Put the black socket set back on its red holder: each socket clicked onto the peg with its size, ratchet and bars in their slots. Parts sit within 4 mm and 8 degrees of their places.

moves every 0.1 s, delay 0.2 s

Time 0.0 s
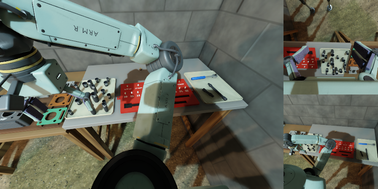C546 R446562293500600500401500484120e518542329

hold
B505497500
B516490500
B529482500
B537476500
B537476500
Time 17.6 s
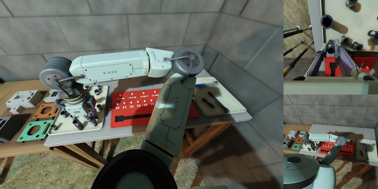C546 R445601309500600500486500599019e534546325

R520477517
R533481528
R542489536
R547496541
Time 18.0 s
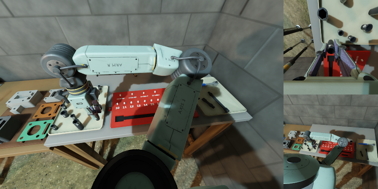C546 R453592316499600500486500599019e542546321

R550498543e538507472
R549498542e533500470
R549497542e527496471
R550497543e522494473
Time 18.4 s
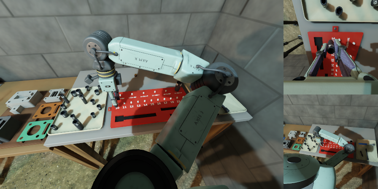C546 R473591333499600499486501599019e558551310

R551497544e517498479
R547499540e512502486
R543502537e508494486
R532507528e505493490
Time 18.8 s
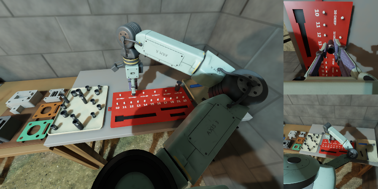C546 R494590351499600499486501599019e566551301

R517512515
R505513506
hold
hold
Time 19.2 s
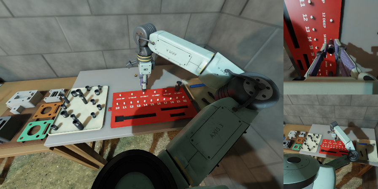C546 R503594359500600499486500599019e568551299

hold
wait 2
R500504500
R500508499
R500509499
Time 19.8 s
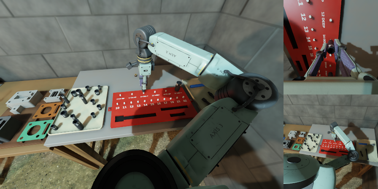C546 R503594359500600500486500599019e568551299

R500508500
R500509500
R500511500
hold
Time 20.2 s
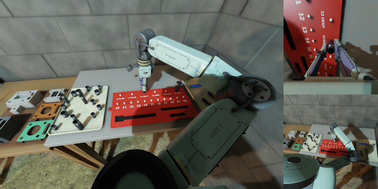C546 R503598359500600500486500599019e568553299

R500506500
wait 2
R500503500
R500500500
R500499500
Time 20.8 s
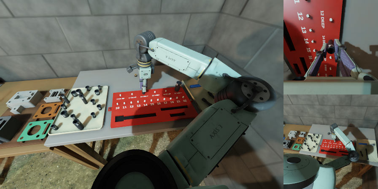C546 R503599359500600500487500599019e569553299

hold
hold
R500499500500500500519
hold
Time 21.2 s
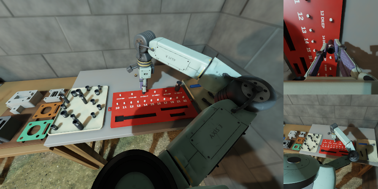C546 R503599359500600500486500599019e569553299

hold
hold
hold
hold
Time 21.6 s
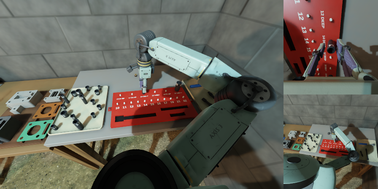C546 R503599359500600500486500599038e569553299

R500496500
R500490500
R498479499
R495466497
R484468488
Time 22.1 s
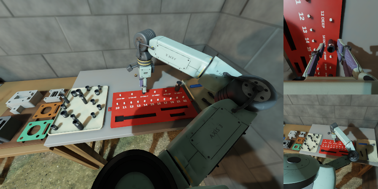C546 R503596359500600500486500599038e568551298

R467483475
R454495467
R450500464
R450502463
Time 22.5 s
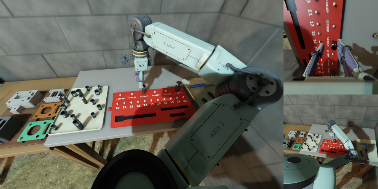C546 R496585354500600500487500599038e565545299

R451502464e479492518
R451502464e475500525
R451502464e471499526
R450502464e465503531
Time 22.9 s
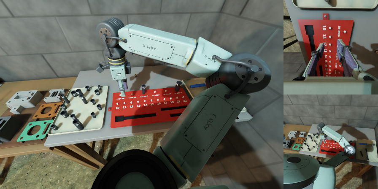C546 R472586336501600500487500599038e554540308

R450502464e460500530
R451502464e455504531
R451502464e450501527
R452502465e447506526
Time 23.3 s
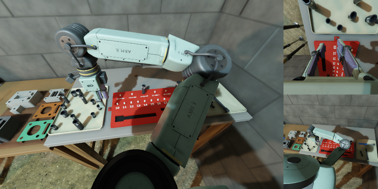C546 R454586323500600500486500599038e542540317

R458503469e451503519
R469506477e464500511
R484511489
R494511497
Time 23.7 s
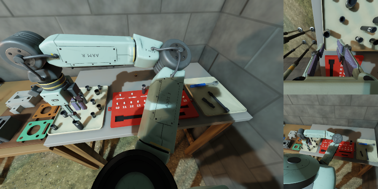C546 R434587308501600500486500599038e520540328

R499506500
hold
hold
hold
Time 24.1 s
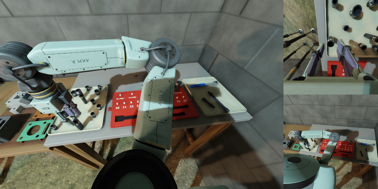C546 R429591305500600500487500599038e516541329

hold
R500505500
R500511500
R500517500
R500522500
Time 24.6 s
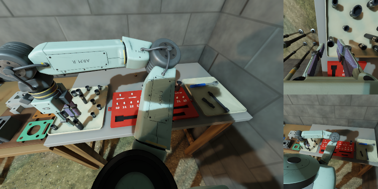C546 R429592305500600500486500599038e516542330

R500520500
R500514500
R501506500
R500502500
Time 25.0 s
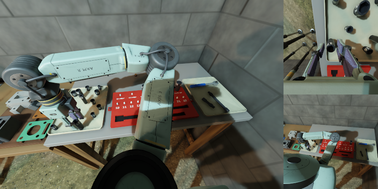C546 R429599305500600500486500599038e516544331

hold
hold
hold
R500500500500500500462
hold
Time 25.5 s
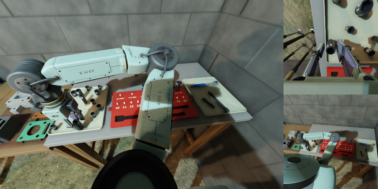C546 R429601305500600500486500599038e516545331

hold
hold
hold
hold
